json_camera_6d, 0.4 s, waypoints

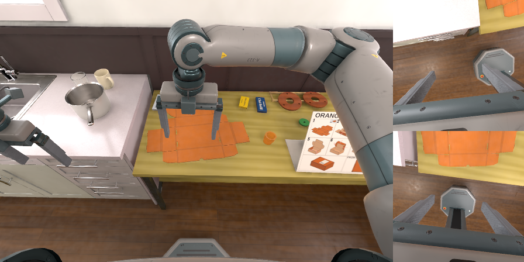R -19 7 521, -1 65 76, 100 4 -2, 128. L -465 90 530, 0 61 79, 100 4 -3, 128. Base. Head 0 52. Camera 1585, 0 -61 -79
{"right": {"position": [-0.019, 0.007, 0.521], "rotation": [0.039, -0.762, 0.647, 0.999, 0.039, -0.015], "gripper": 0.128}, "left": {"position": [-0.465, 0.090, 0.530], "rotation": [0.047, -0.789, 0.612, 0.999, 0.038, -0.029], "gripper": 0.128}, "base": [0.000, 0.000, 0.000], "head": [0.000, 0.906]}

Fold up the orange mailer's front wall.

{"right": {"position": [-0.023, 0.009, 0.551], "rotation": [0.348, -0.440, 0.828, 0.916, 0.346, -0.202], "gripper": 0.124}, "left": {"position": [-0.398, 0.085, 0.568], "rotation": [0.294, -0.761, 0.578, 0.955, 0.248, -0.160], "gripper": 0.128}, "base": [0.000, 0.000, 0.000], "head": [0.001, 0.906]}
